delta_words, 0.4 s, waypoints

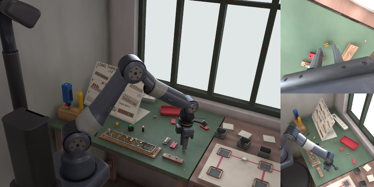R 234 839 1125, -1 100 0, 14 0 -99, 28. Base. Camera 882, 1 45 89, 100 -3 0

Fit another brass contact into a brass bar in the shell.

R right 2 down 2 tipaway 0
